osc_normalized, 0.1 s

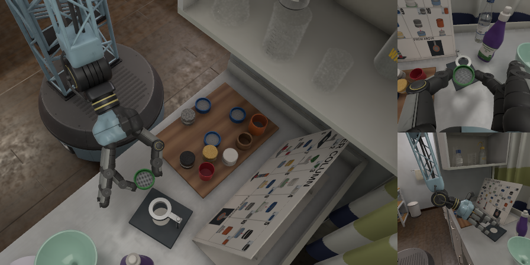R 699 -305 137, 80 -21 -57, -25 -97 1, 44, tips 0 -35 175, 30 106 172, 0 32 178, -30 106 172. Camera 968 -471 909, -28 39 -87, 74 67 6

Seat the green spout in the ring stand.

[0.015, -0.005, 0.000, 0.000, 0.000, 0.000, 0.62, 0.000, 0.000, 0.000, 0.000, 0.000, 0.000, 0.000, 0.000, 0.000, 0.000, 0.000, 0.000]
